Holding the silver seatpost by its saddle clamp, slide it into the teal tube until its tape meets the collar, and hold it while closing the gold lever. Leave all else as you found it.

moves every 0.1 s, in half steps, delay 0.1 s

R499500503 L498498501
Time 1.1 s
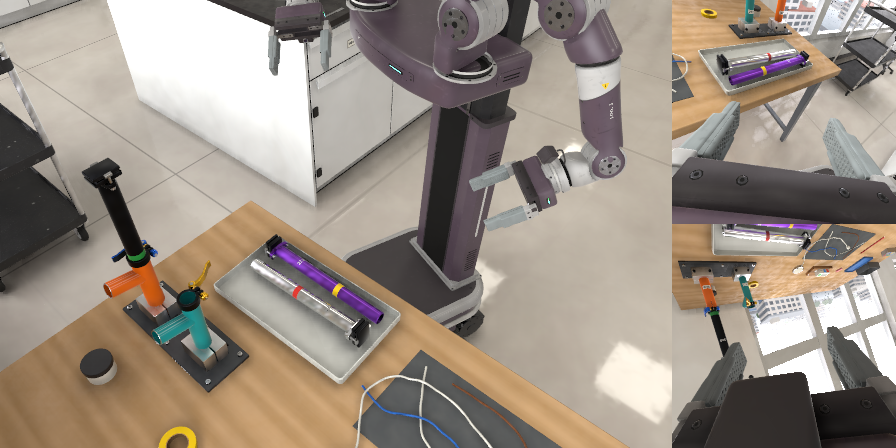C545 R478635493496550414598485487094e500544566 L564681441410543495489490599094e594596469

B503501505
R498498501 B512504518
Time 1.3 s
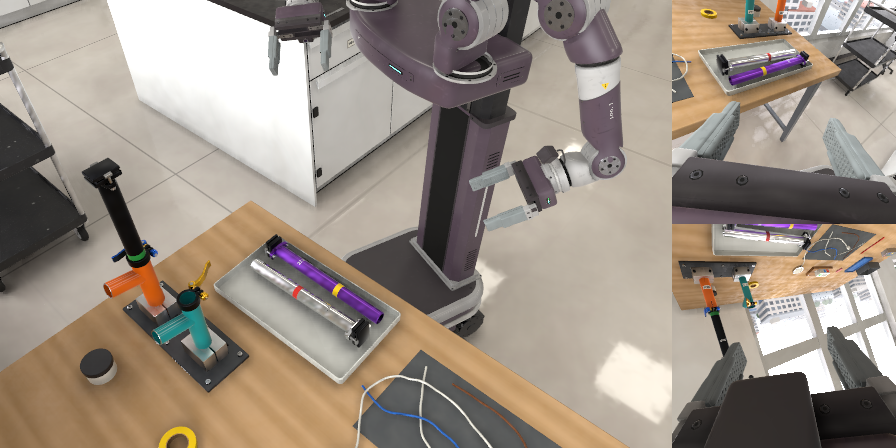C545 R478635493496550414598485487094e500544566 L564680441410543495489490599094e594596469

B524509535
B534513549
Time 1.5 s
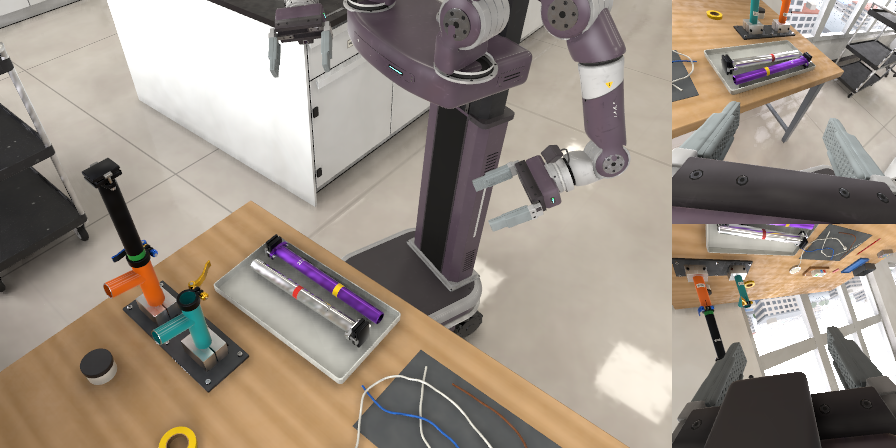C545 R479634489499550413598485490094e498544563 L566680440410542491486490598094e594596468

B541515559
B545517565
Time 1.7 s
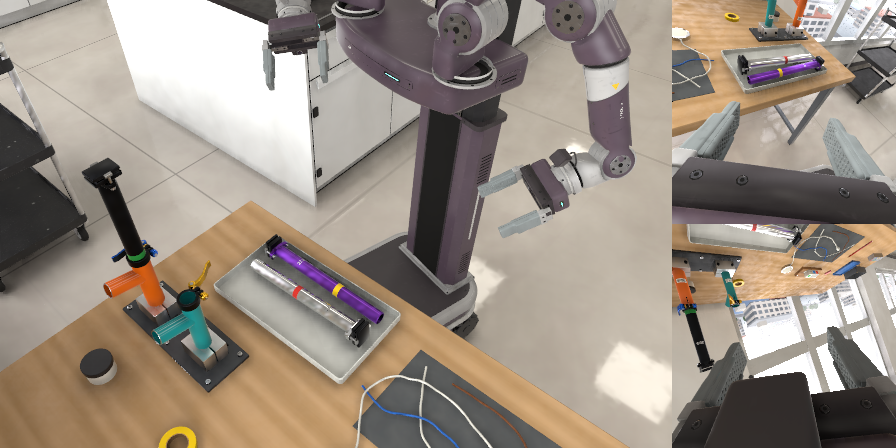C545 R477635475506550414599485498094e492544553 L569680434411543484478490597094e595596465

B545518566
B540516559
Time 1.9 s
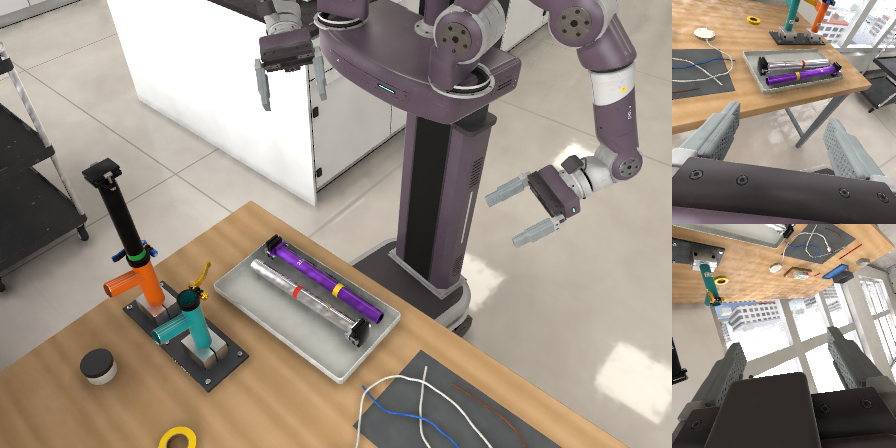C545 R478635459515550415598485508094e485544539 L573680428413543475468490594094e596596462

B534513549
B524509536
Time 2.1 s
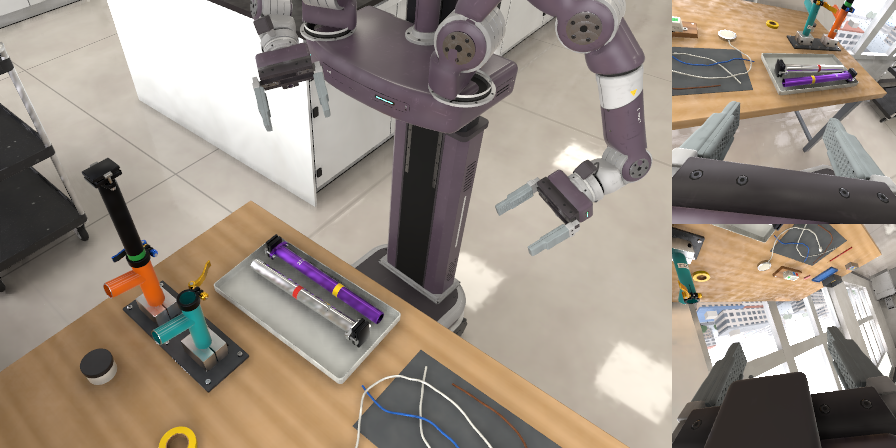C545 R481635443524551417597485518094e479544521 L579681421416543466458490590094e599596458

B513504520
L500496508
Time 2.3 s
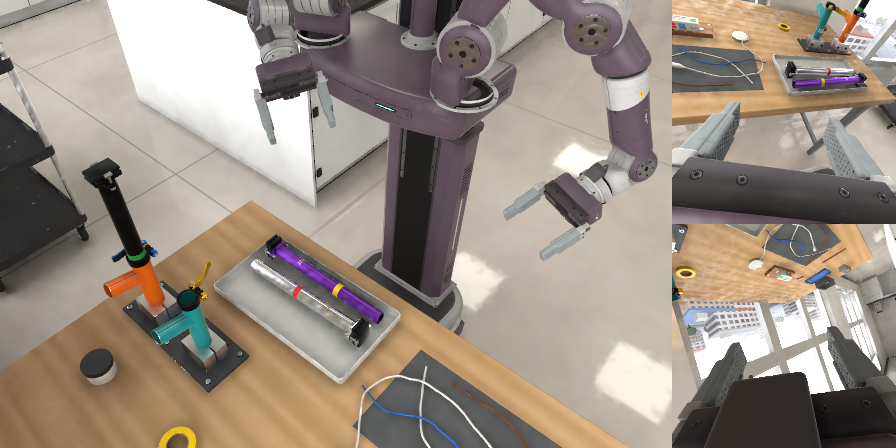C545 R482635439526551418596485521094e478544517 L581681420417543464456490589094e599596458

hold
hold
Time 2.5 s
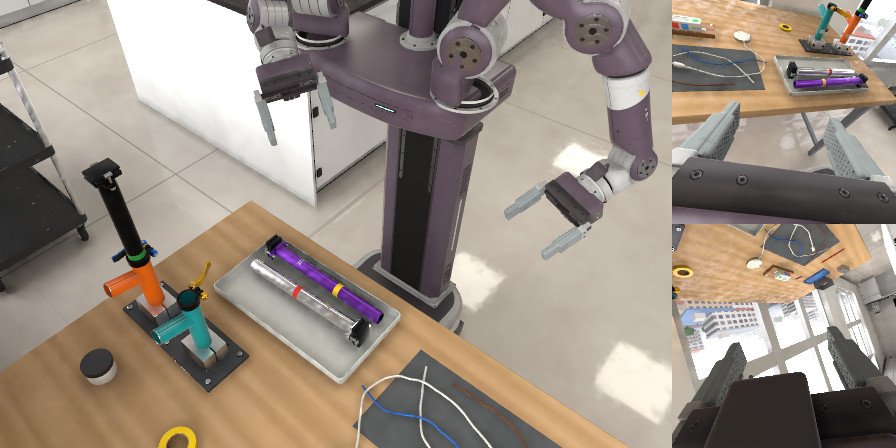C545 R482635439527551418596485522094e477544516 L581680421417543463455490589094e600596458

hold
hold
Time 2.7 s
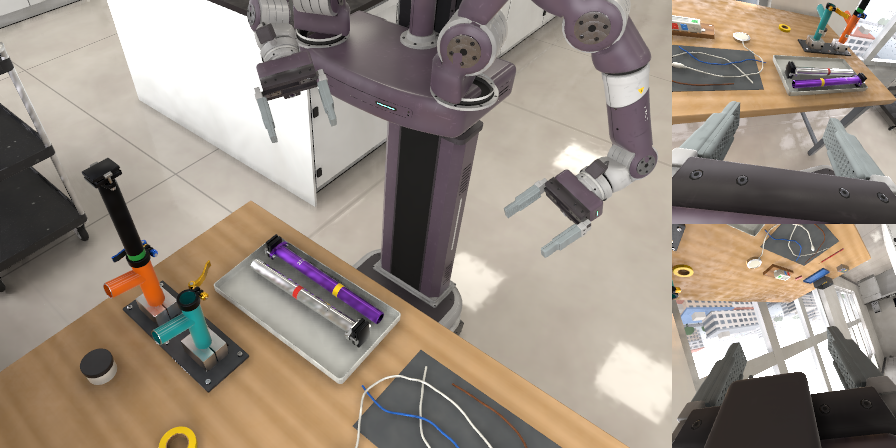C545 R482635440527550418596485522094e477544516 L581680421417543463455490589094e600596458

hold
hold
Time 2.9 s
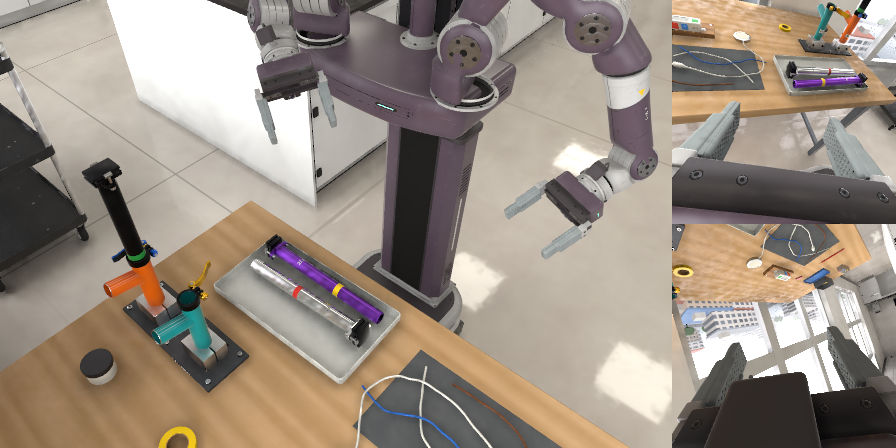C545 R482635439527551418596485522094e477544516 L581681421417543463455490589094e600596458

hold
hold
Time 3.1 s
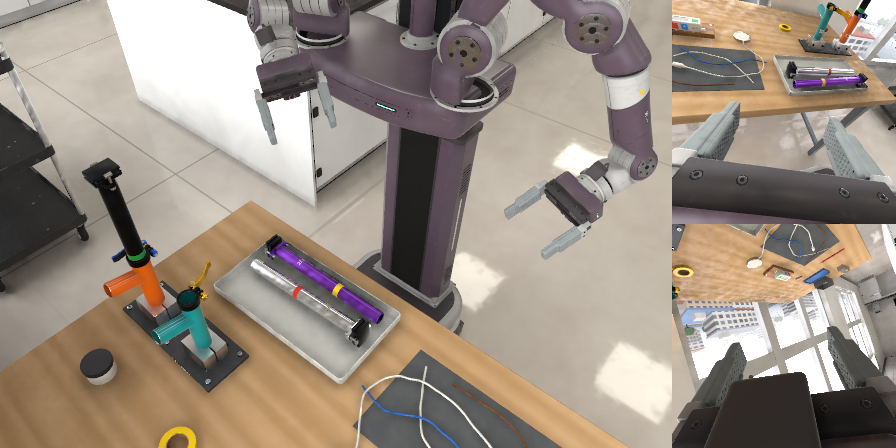C545 R482635439527550418596485522094e477544516 L581680421417543463455490589094e600596458

L496500499502500500465
L481504488511500502500
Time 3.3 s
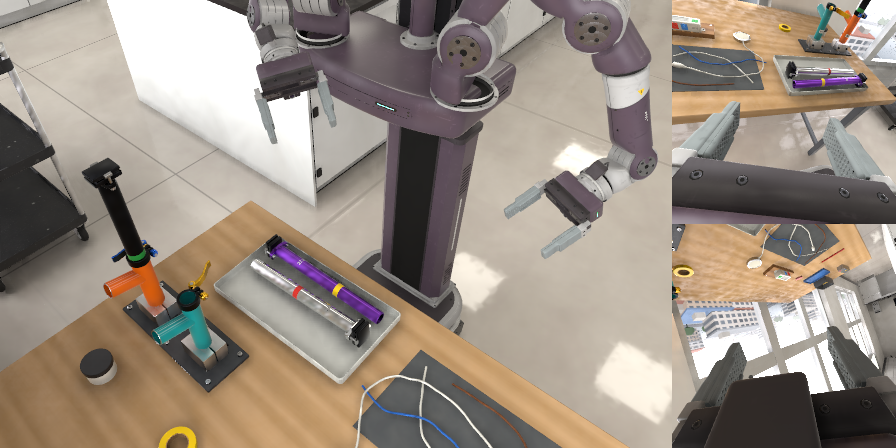C545 R482635439526550418596485522094e477544516 L581680421417543463455490589094e600596458

Re500500502 L459508477523498503500e494488466
Re501500504 L436514464538496503500e488478443
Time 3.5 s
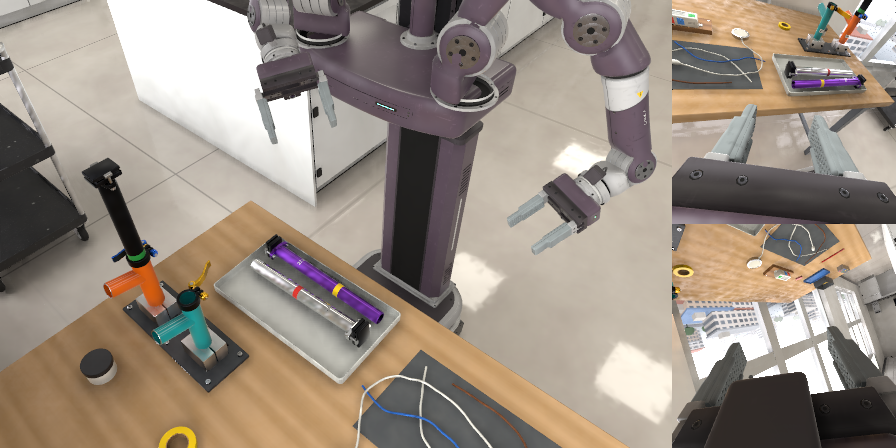C545 R482635439526550418596485522094e477544516 L578681419417544466455484588059e599596456

L417516456548494503500e469482433
Re500498498 L412516453554492501500e453484435
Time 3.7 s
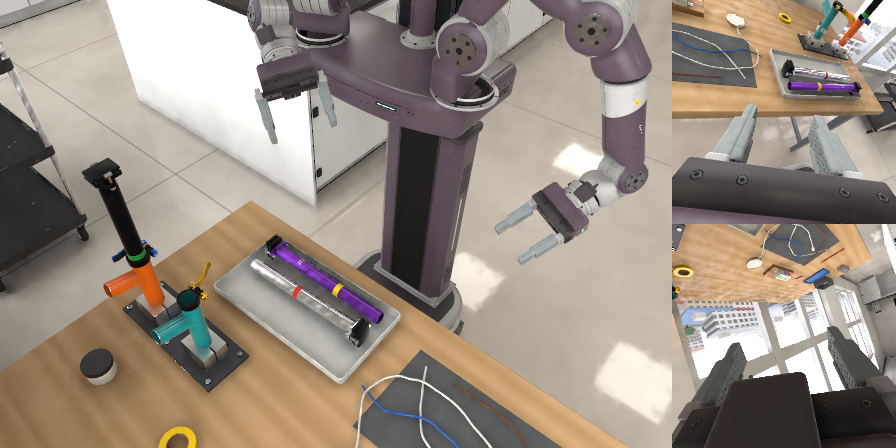C545 R482635439526550418596485522094e478544516 L570683415417548472454470584059e598594450

L411516456555490499500
L414516461552486495500
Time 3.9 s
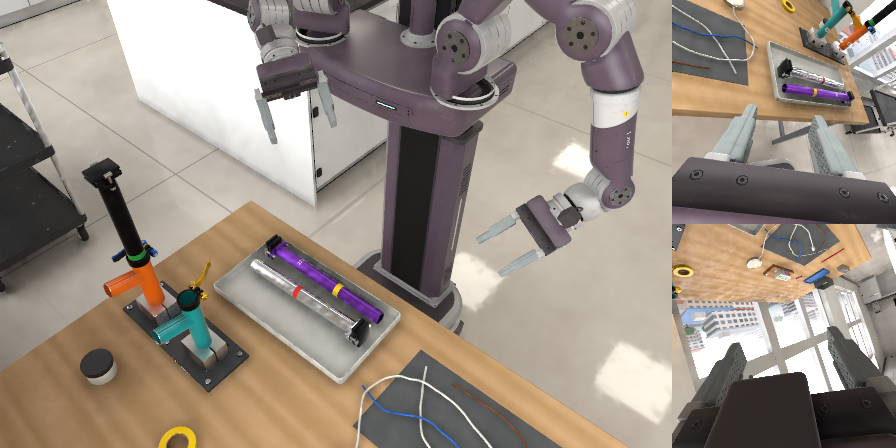C545 R482635439526550418596485522094e477544516 L561685409417553480452453574059e593592443

L421514464550484492500
L426514465551482490500
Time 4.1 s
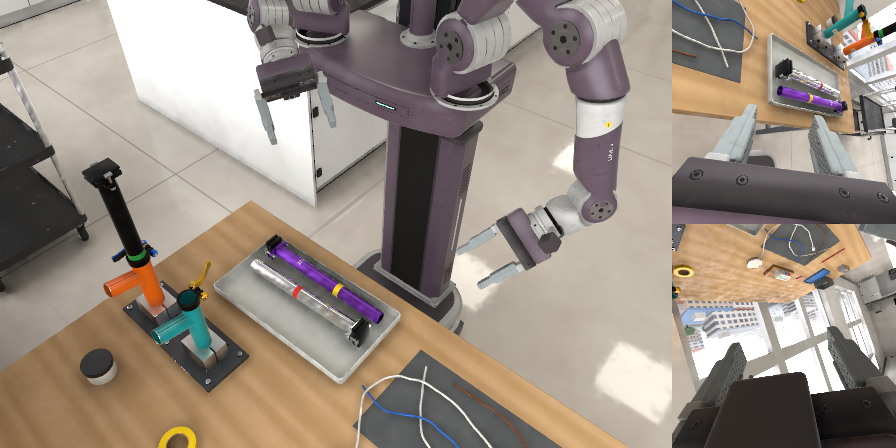C545 R482635439526550418596485522094e477544516 L551687405419558487448441561059e586591437

L428516466549480488500
L433516469546478485500
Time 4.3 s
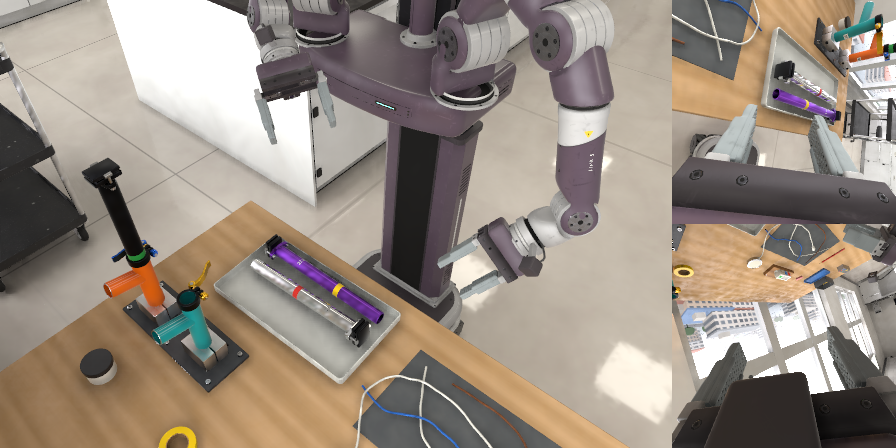C545 R482635439526550418596485522094e477544516 L543689401423563494442432545059e580590431

L437516470545478483500
L438516474545474483500
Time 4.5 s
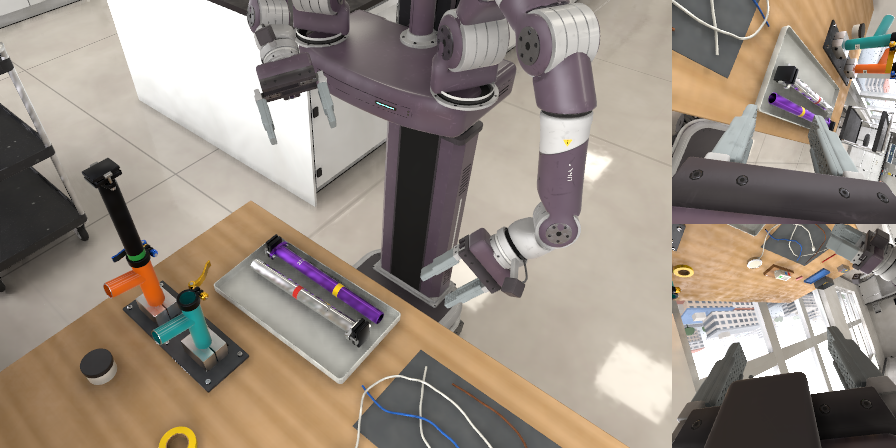C545 R482635439526550418596485522094e477544516 L534692397428569501433430523059e570590424

L441518477545472481500
L446518480542472477500
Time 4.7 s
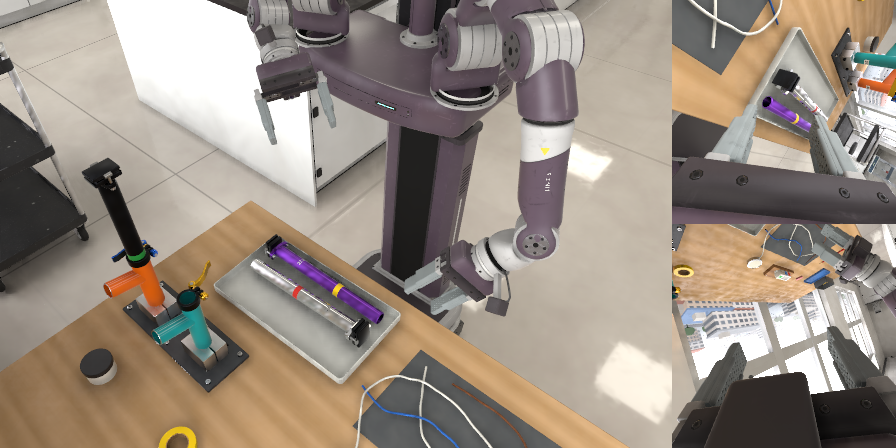C545 R482635439526551418596485522094e477544516 L529693395431572505428431509059e567590423

L450518481540470478500
L455518484537468476500
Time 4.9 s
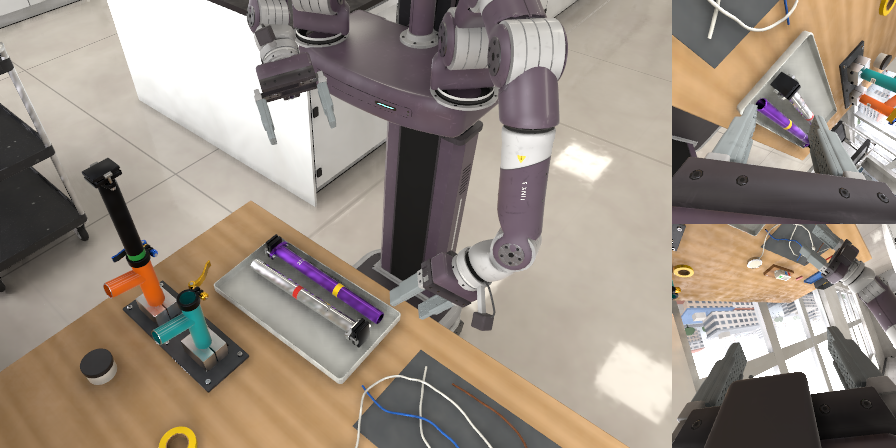C545 R482635439526551418596485522094e477544516 L524696392437577511422438490059e561590419

L460518489536468477500
L465518492536468477500
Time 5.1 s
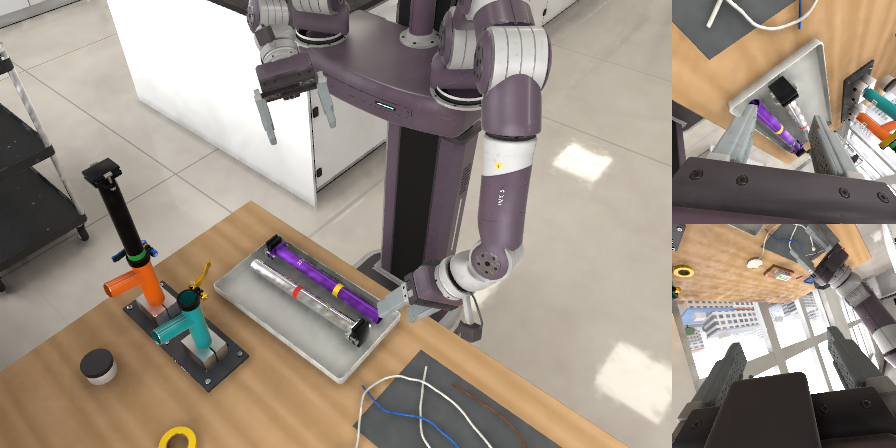C545 R482635439526551418596485522094e477544516 L519698390442580515420447472059e556591416

L470518495535466475500
L475518498533466474500
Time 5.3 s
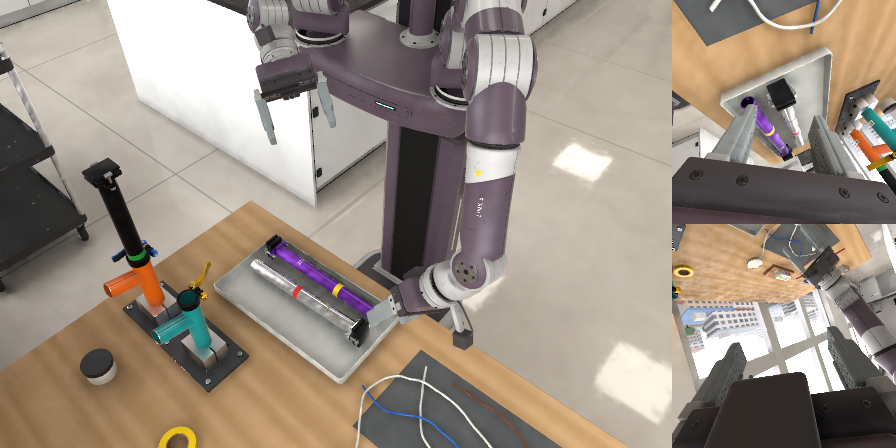C545 R482635439526550418596485522094e477544516 L515700390448583520420460456059e551593413

L478518501533466474500
L483516504529468476500
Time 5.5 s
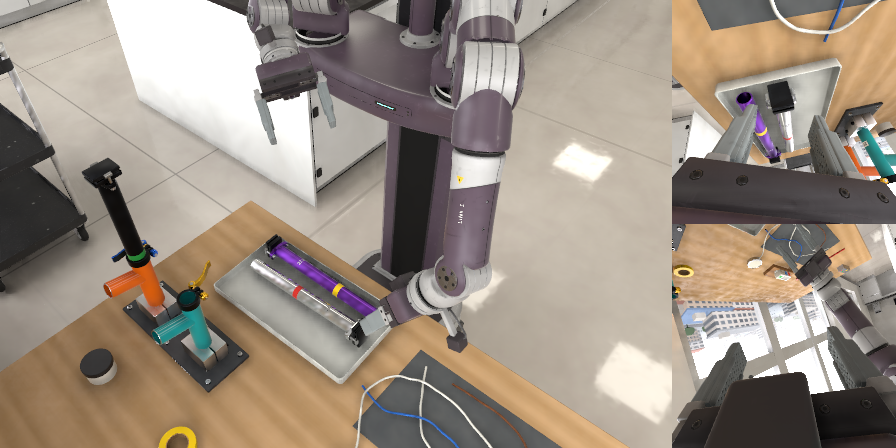C545 R482635439526550418596485522094e477544516 L512703389453585524423475441059e547594411

L489514507523472478500
L492510508519478483500
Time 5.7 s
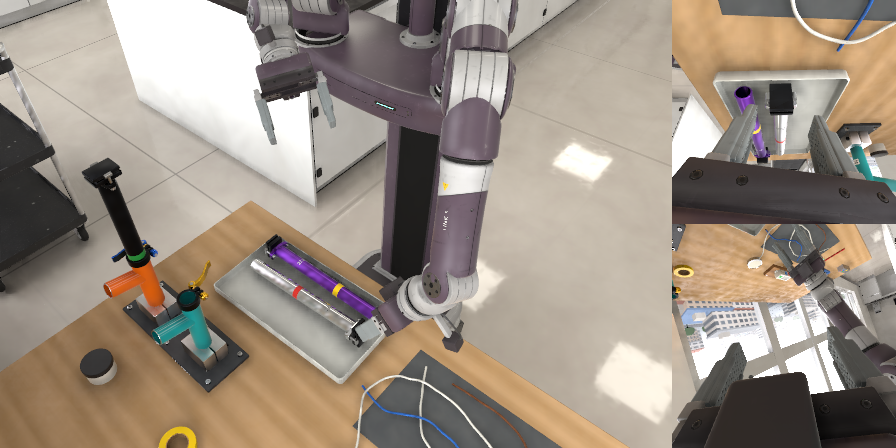C545 R482635439526551418596485522094e478544516 L511705390458586528429488431059e544596410

L496506507514484488500
L499502504508490492500
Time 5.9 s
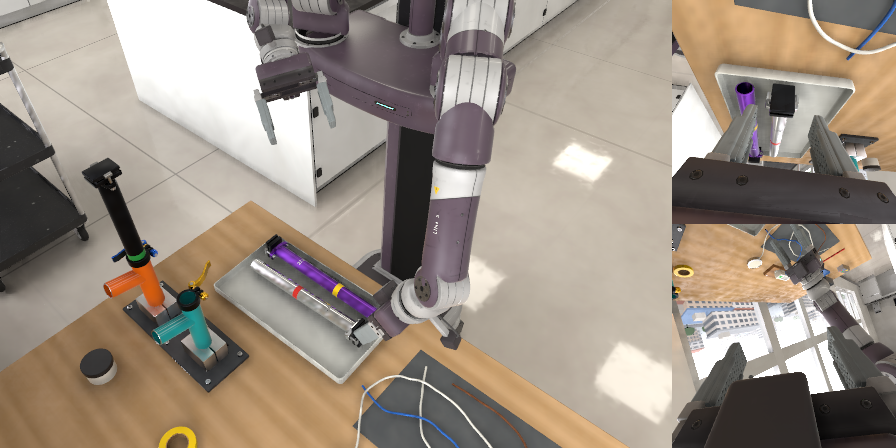C545 R482635439526550418596485522094e478544516 L510706390461586531434497425059e542598409

L499500502
hold
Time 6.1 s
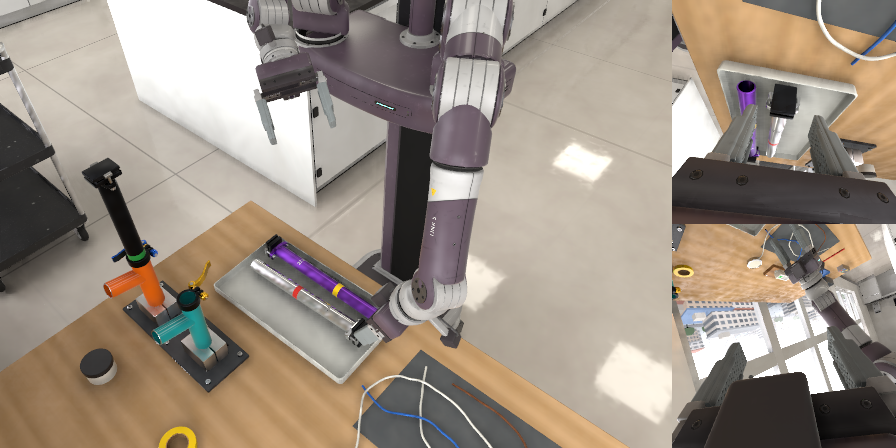C545 R482635439527550418596485522094e478544516 L510706390462587532436501423059e541599408

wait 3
L501496504
hold
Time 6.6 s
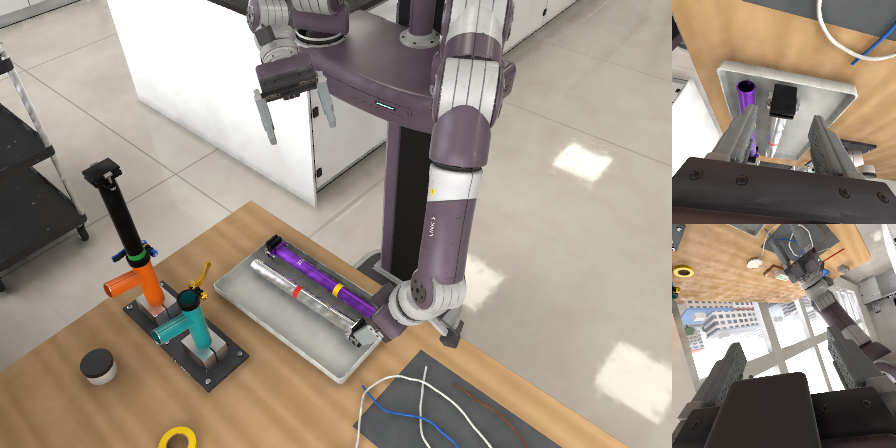C545 R482635439527550418596485522094e477544516 L510706390462587532436501423059e541599408

L501496504
hold
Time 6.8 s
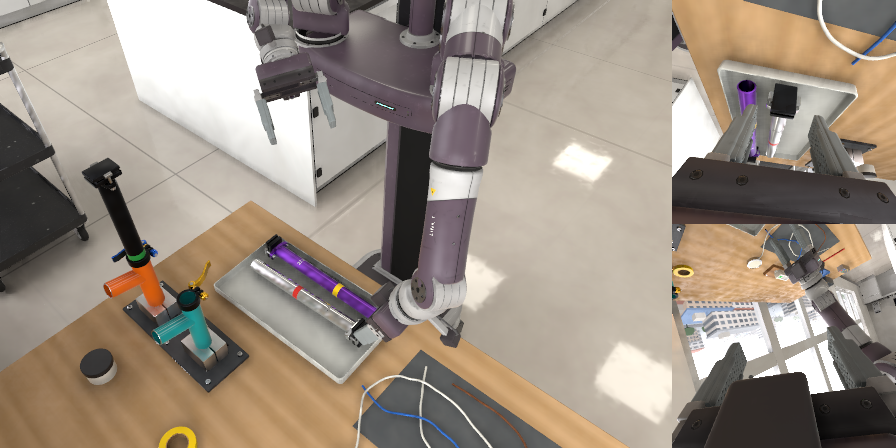C545 R482635439527550418596485522094e477544516 L510706391462587532436501423059e541598409

hold
L494512508
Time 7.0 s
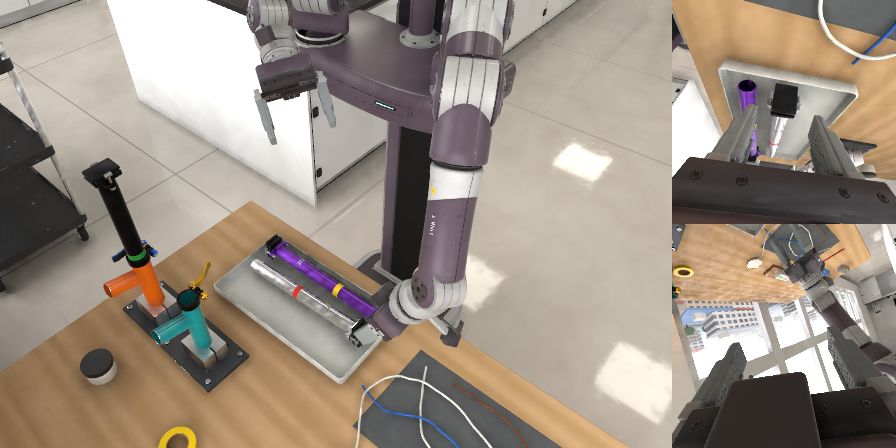C545 R482635439527550418596485522094e477544516 L510706391462587532436501423059e541598409

L487526513
L482536519499500502500
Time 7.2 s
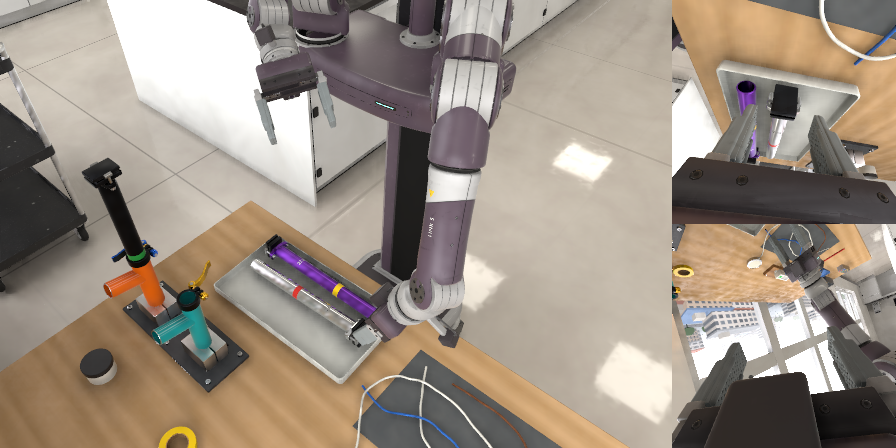C545 R482635439527550418596485522094e477544516 L509708391462587532436501423059e540599408

L480540519
L480542519
